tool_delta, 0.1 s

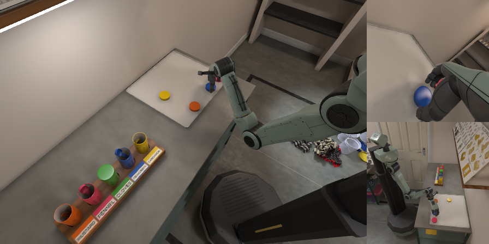R 189 785 789, 0 100 0, 9 0 100, 71, tips 19 11 149, 31 101 150, 8 101 150, -14 48 79. Base. Camera 822, 3 83 56, 100 -4 0

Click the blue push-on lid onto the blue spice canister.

R500500510500500500501t500500500i500500500m500500500r500500500 B500500500
